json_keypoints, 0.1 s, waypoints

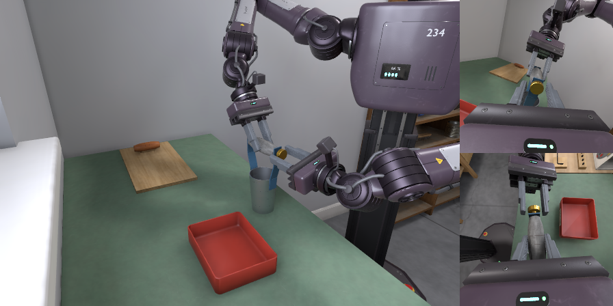R 357 -311 973, 30 51 -80, 86 -50 1, 32. L 394 -249 972, -51 -86 -1, -83 49 26, 39. Base. Camera 1036 -80 1268, -82 -40 -41, -43 90 -1
{"right": {"points": [320.2, -372.9, 1069.6, 334.0, -298.3, 973.0, 379.3, -324.6, 973.3]}, "left": {"points": [454.8, -145.1, 972.3, 369.2, -234.0, 979.3, 418.6, -263.0, 963.8]}, "base": [0.0, 0.0, 0.000]}

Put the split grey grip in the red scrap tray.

{"right": {"points": [320.0, -372.8, 1069.6, 347.8, -306.5, 972.9, 365.0, -316.6, 973.1]}, "left": {"points": [454.2, -144.9, 972.3, 370.1, -234.6, 959.5, 417.0, -262.3, 983.2]}, "base": [-0.3, -0.4, 0.000]}
